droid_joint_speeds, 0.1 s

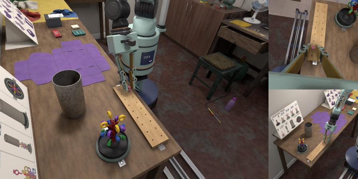R joints 48 29 137 98 18 -143, 515 -386 61, 42 0 -91, 0 -100 0, 26. Torso joints 33. Base. Camera 1030 -699 579, -61 42 -67, 49 87 8

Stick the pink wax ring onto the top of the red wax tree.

[0.00, 0.00, 0.00, 0.00, 0.00, 0.00, 1.00, 0.000, 0.000, 0.000, 0.00]
